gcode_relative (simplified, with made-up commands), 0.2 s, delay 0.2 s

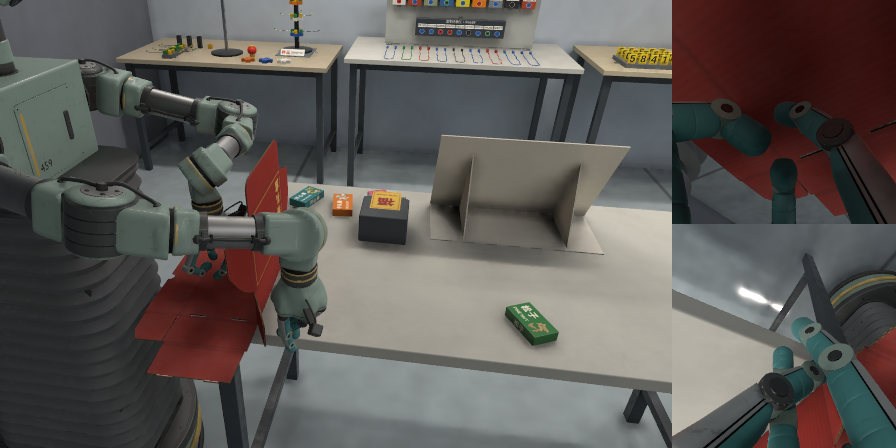R 644 -204 825, -5 9 -99, -100 2 5, 32, tips 0 34 130, 10 10 154, -22 12 157. L 429 -36 825, 0 0 -100, 100 1 0, 9, tips 0 0 147, 16 -9 108, -16 -10 109. Base. Camera 808 -880 1469, -12 86 -50, 99 15 1

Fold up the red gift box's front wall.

T1 G91 G1 X0.0 Y0.0 Z0.0 A0.0 B0.0 C0.0 S5.7
T1 M100 (thumb) 0.0 -20.9 10.3
T1 M100 (index) 4.0 -0.9 -29.1
T1 M100 (middle) 1.9 -0.4 -30.1
T2 G91 G1 X0.0 Y0.0 Z0.0 A0.0 B0.0 C0.0 S9.1
